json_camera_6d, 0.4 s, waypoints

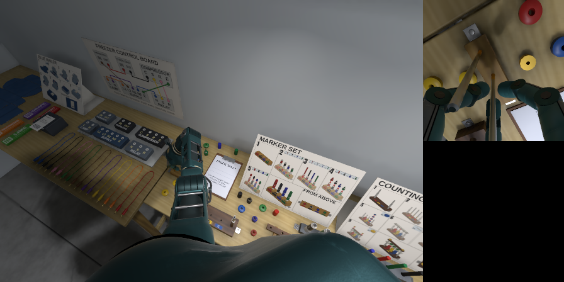R -152 134 906, 0 62 79, 99 -9 7, 13, tips 0 -15 151, 13 8 151, -12 7 151. Base. Head -35 52. Camera 1662, 0 -62 -79
{"arm": {"position": [-0.152, 0.134, 0.906], "rotation": [-0.114, -0.782, 0.612, 0.993, -0.091, 0.069], "gripper": 0.013, "thumb": [0.000, -0.015, 0.151], "index": [0.013, 0.008, 0.151], "middle": [-0.012, 0.007, 0.151]}, "base": [0.000, 0.000, 0.000], "head": [-0.610, 0.907]}

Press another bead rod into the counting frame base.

{"arm": {"position": [-0.152, 0.134, 0.906], "rotation": [-0.115, -0.782, 0.613, 0.993, -0.090, 0.071], "gripper": 0.000, "thumb": [0.000, -0.006, 0.147], "index": [0.002, 0.001, 0.145], "middle": [-0.001, 0.001, 0.145]}, "base": [0.000, 0.000, 0.000], "head": [-0.608, 0.907]}
